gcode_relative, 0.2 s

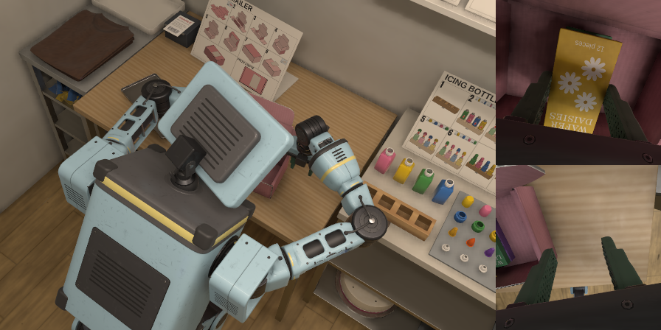R 529 -161 152, 8 1 -100, 13 -99 0, 50. L 511 29 88, 10 2 -99, 16 -99 0, 56. Base. Camera -382 -461 1445, 51 28 -81, 56 -82 7

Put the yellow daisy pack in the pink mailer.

T2 G91 G1 X0.3 Y-2.0 Z-27.4 A0.0 B0.0 C0.0 S46.0
